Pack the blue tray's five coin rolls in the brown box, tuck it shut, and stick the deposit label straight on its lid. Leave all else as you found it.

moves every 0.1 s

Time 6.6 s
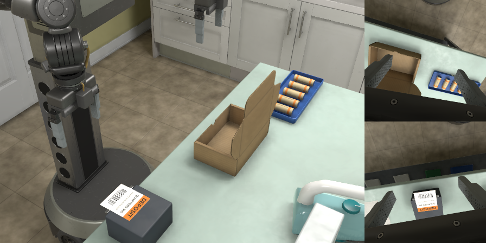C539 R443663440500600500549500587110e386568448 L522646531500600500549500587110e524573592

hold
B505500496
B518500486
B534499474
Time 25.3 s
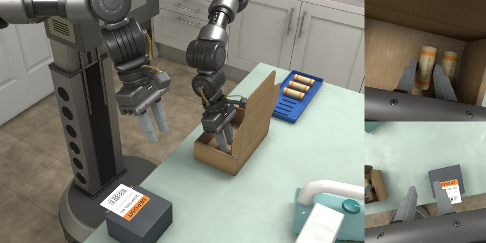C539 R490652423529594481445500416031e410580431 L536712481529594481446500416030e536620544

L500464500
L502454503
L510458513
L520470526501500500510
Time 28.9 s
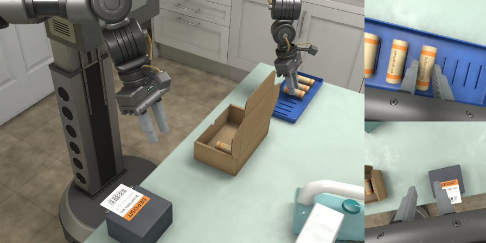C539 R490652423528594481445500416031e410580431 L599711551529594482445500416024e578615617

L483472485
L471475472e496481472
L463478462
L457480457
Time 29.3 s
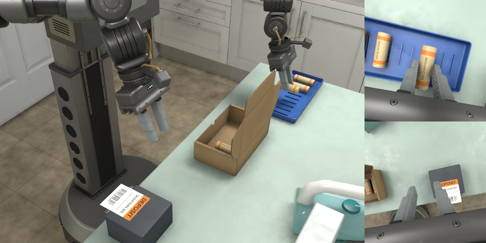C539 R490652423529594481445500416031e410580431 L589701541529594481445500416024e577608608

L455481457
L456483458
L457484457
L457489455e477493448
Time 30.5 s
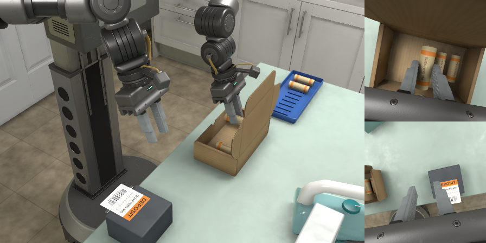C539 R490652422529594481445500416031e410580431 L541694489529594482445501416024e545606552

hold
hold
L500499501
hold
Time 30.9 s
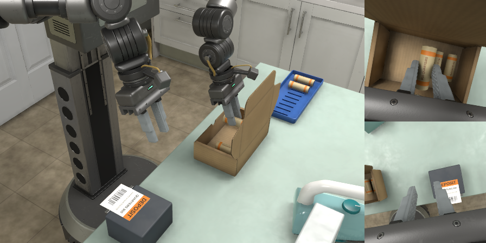C539 R490652423529594481445500416031e410580431 L541694488529594482445500416024e544606551

L500507501
L501520502
L502533502
L502539501
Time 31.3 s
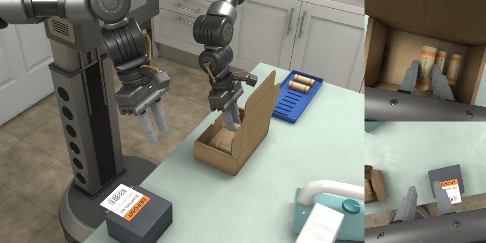C539 R490652423529594481445500416031e410580431 L541701488529594482445500416024e545612551

L500536500
L499527499
L498515498499500500510
L499506500500500500506
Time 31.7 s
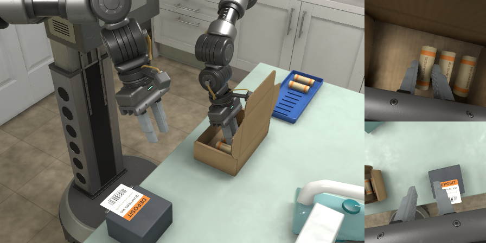C539 R490652423529594481445500416031e410580431 L541713488529594482445500416025e543620550

hold
L500500501500500500500
hold
L500499500
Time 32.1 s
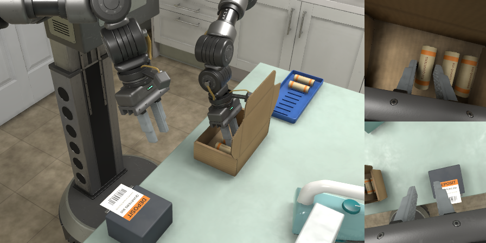C539 R490652423529594481445500416031e410580431 L541714488529594482445500416030e543621550

L500494500
L500484500e501485500
L500470501
L500456501
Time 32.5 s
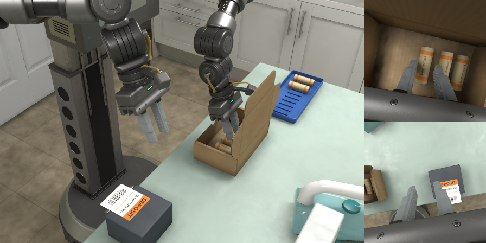C539 R490652423529594481445500416031e410580431 L541705488529594481445500416030e544615550

L507454509
L517464522
L530480537500500500510
L540493548
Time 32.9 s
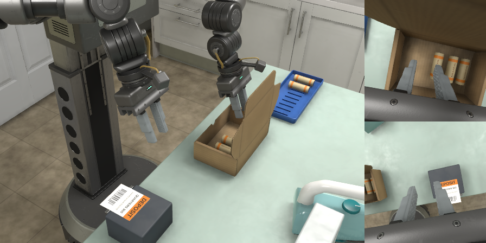C539 R490652423529594481445500416031e410580431 L549693498529594481445500416030e552605558

L545500554
L546502556e537496555
L545503555e532497556
L544505552e528499558
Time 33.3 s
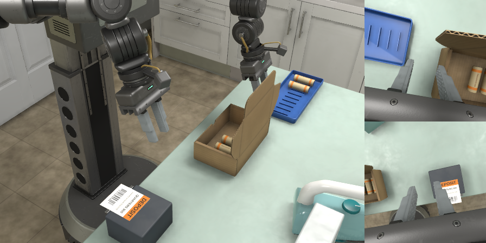C539 R490652423529594481445500416031e410580431 L568693520529594481445500416040e567603581

L544508551
L545509549
L545510549
L545510548
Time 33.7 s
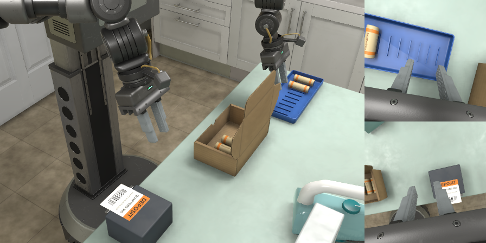C539 R490652423529594481445500416031e410580431 L586697540529594481445500416040e576605604

L544509548
L544509547e504505549
L538508542e501502541
L529506532
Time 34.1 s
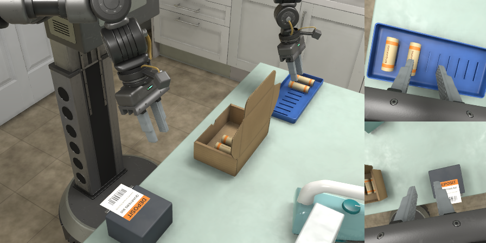C539 R490652423529594481445500416031e410580431 L602701558528594481445500416040e578608624

L517503518
L507501508
hold
hold
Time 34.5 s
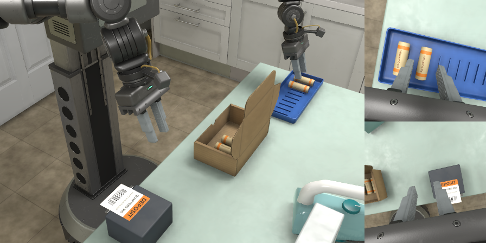C539 R490652423529594481445500416031e410580431 L605701562529594481445500416040e578609629

hold
L500508500
L500516500
L500523500
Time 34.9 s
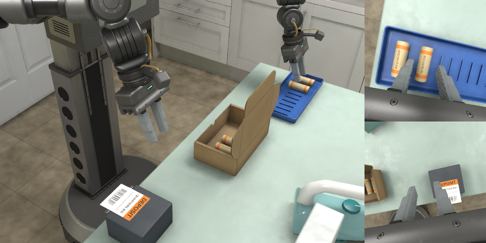C539 R490652423529594481445500416031e410580431 L605706562529594481445500416040e578611628

L500524500
L500521500
L500516500500500500472
L499510500
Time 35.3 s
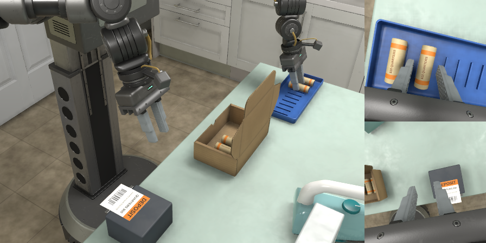C539 R490652423529594481445500416031e410580431 L605714562528594482445500416039e578616627

hold
hold
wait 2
L500498500
L500490500
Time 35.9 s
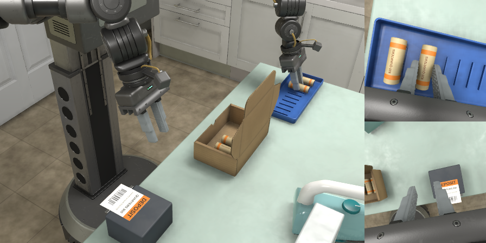C539 R490652423529594481445500416031e410580431 L605714562529594482445500416024e578617627

L499481498
L492474491
L483473482
L471476469e499482472
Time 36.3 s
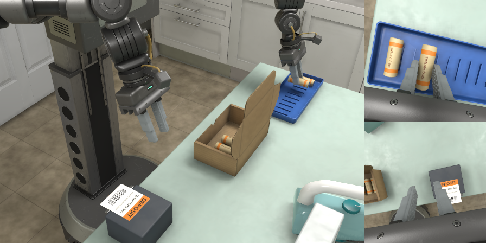C539 R490652423528594481445500416031e410580431 L602706558529594481445500416024e578612625

L462481459
L458484454
L456484452
L456484453
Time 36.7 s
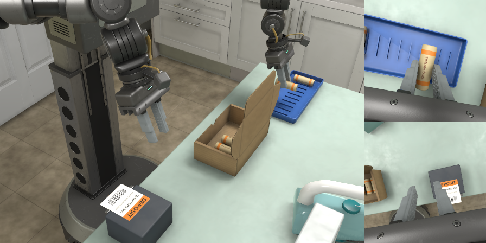C539 R490652423528594481445500416031e410580431 L586699540529594481445500416024e576607607

L456484454
L456486453e482489446
L457489453e478491445
L457493452e474497444
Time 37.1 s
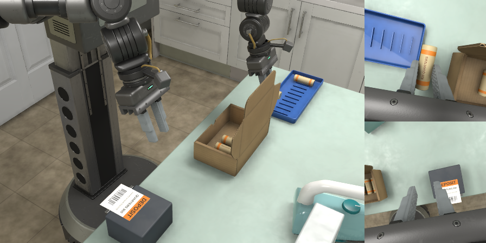C539 R490652423529594481445500416031e410580431 L569693522529594482445500416024e569603585

L456498451e471502446
L458502452e468503449
L459503454
L468502464
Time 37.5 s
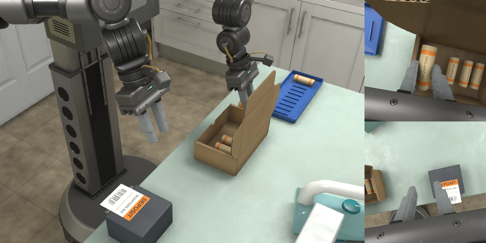C539 R490652423529594481445500416031e410580431 L551694502529594482446500416024e556604564

L477501475
L489500488
L497499497
hold
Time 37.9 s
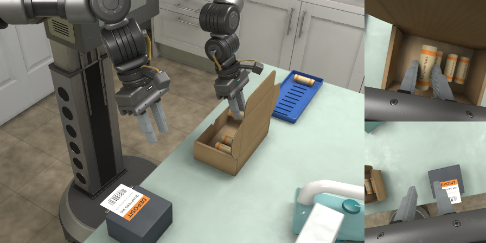C539 R490652422529594481445500416031e410580431 L545694495529594482445500416024e551605557

hold
hold
L500513501
L501528502
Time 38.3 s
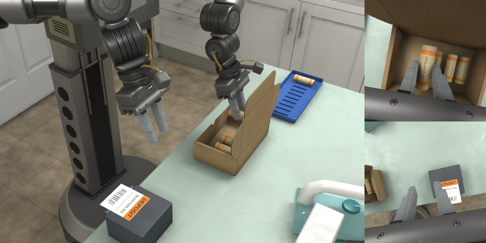C539 R490652423529594481445500416031e410580431 L545695495529594481445500416024e551606557

L501540503
L501540501
L499533500
L497522498500500500510
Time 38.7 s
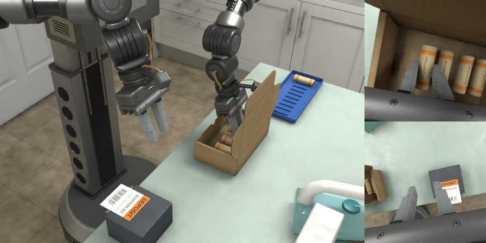C539 R490652423528594481445500416031e410580431 L546712495528594482445500416024e550618556

L498510499500500500506
hold
hold
L501497500
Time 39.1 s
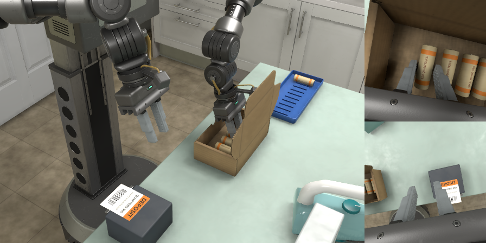C539 R490652423529594481445500416031e410580431 L545714495528594482445500416030e550620555

L501488500
L500477500
L500462501
L503452504e505464507
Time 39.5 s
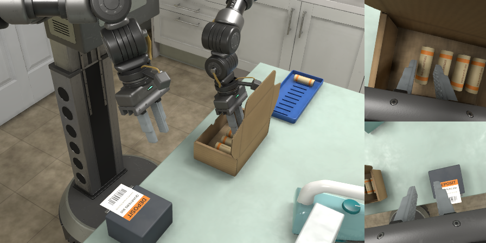C539 R490652423529594481445500416031e410580431 L545705495528594481445500416030e551614556

L514458517e514466518
L527473532500500500510e525476532
L540489546
L547497553
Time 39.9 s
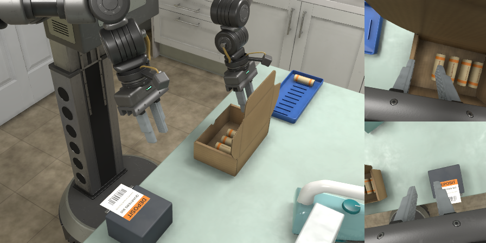C539 R490652423529594481445500416031e410580431 L555693506529594481445500416040e560604568

L548503555
L547505555
L545506552
L545507552e519501558
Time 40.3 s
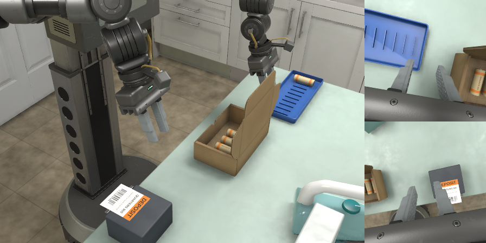C539 R490652423529594481445500416031e410580431 L574694528528594481445500416040e573605593

L545508552
L544508551
L544509552
L545508552
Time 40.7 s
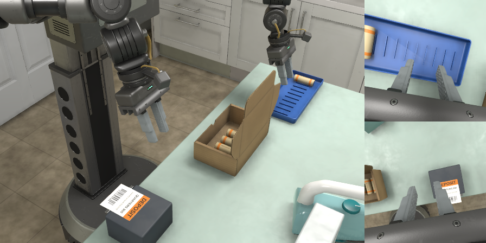C539 R490652423529594481445500416031e410580431 L592698549528594481445500416040e578606617

L545508552
L543507549e498505545
L534506539e497502533
L524504527
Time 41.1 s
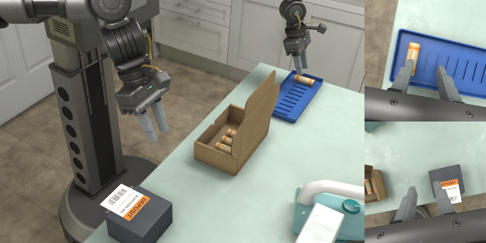C539 R490652423529594481445500416031e410580431 L609701568528594481445500416040e577609635

L512502514
hold
hold
hold
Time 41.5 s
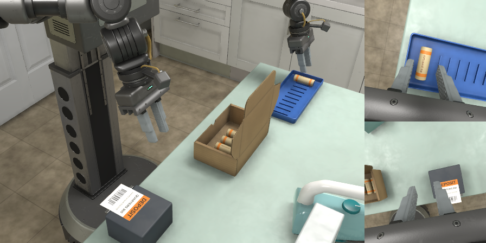C539 R490652423529594481445500416031e410580431 L612702572528594481445500416040e577609638

hold
L500507500
L500516500
L500522500
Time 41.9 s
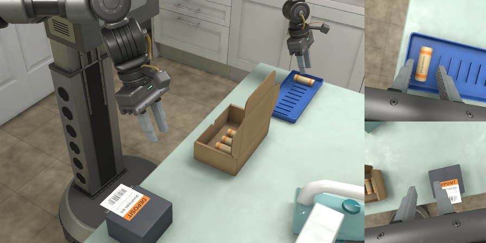C539 R490652423529594481445500416031e410580431 L612705572528594481445500416040e577611637

L500524500
L500521500
L500517500500500499472
L500509500
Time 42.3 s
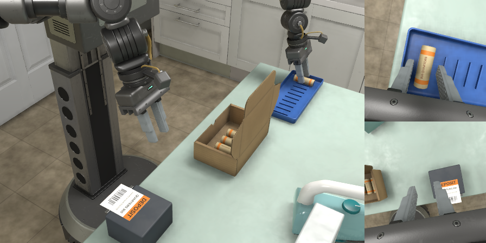C539 R490652423529594481445500416031e410580431 L612713572529594482446500416040e577616636

hold
hold
hold
hold
L499498500
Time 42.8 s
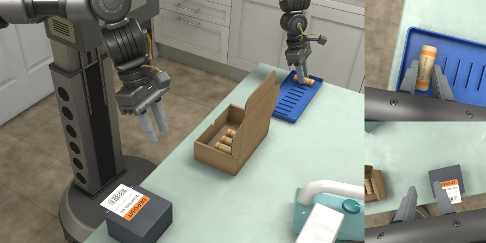C539 R490652423529594481445500416031e410580431 L612714572529594482446500416024e577617636

L499491500
L499482498
L494476492
L486474484
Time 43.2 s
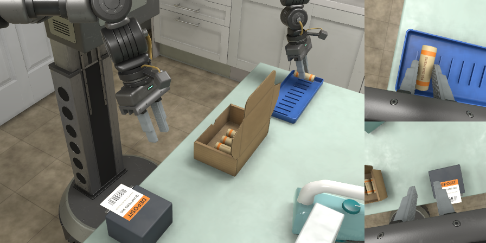C539 R490652423528594481445500416031e410580431 L611707570529594482446500416024e577614636

L474478472e502485478
L466484461e502487467
L461487454e501489459
L459488452e499491454
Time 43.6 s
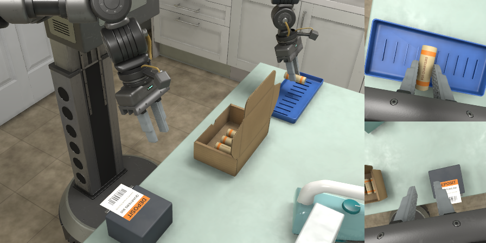C539 R490652423528594481445500416031e410580431 L597701554529594481446500416024e578609624

L459487454e497493453
L459487455e494492451
L460487455e491491450
L460488455e487491447
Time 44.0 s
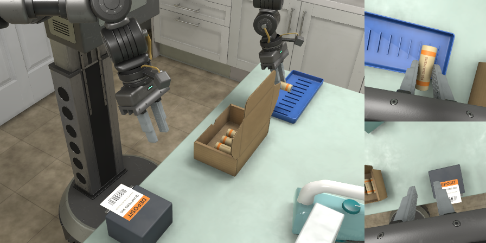C539 R490652423528594481445500416031e410580431 L581696536529594481446500416024e576605604

L459488453e483491445
L459490453501500500500e479493444
L459494454503500498500e473496440
L458497455504500497500e463490434
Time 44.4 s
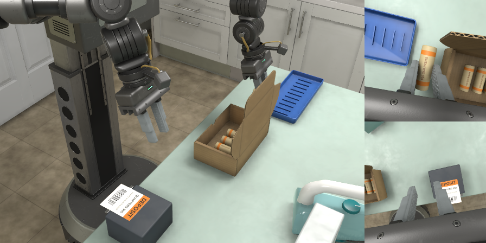C539 R490652423528594481445500416031e410580431 L564693517530594484446503416024e567603581

L459501456505500496500e455490433
L462502459506500496500e451492439
L469502468505501496500e456494452
L479501478504501497500e467494469
